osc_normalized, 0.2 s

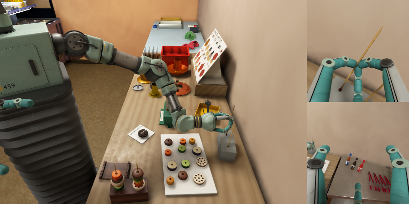R 500 -5 506, 63 77 -7, 76 -63 -14, 142, tips 0 -82 147, 71 41 147, -71 41 147. L 439 784 159, 48 88 4, 42 -27 87, 2, tips 0 8 131, 10 -6 132, -6 -3 131. Base. Camera 886 129 764, -73 38 -57, 47 88 -2

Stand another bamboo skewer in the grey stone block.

[0.000, 0.000, 0.000, 0.000, 0.000, 0.000, -1.00, 0.000, 0.000, 0.000, 0.000, 0.000, 0.000, 0.000, 0.000, 0.000, -0.001, 0.001, -0.082, 0.000, 0.000, 0.000, 1.00, 0.000, 0.000, 0.000, 0.000, 0.000, 0.000, 0.000, 0.000, 0.000, 0.000, 0.000, 0.000]
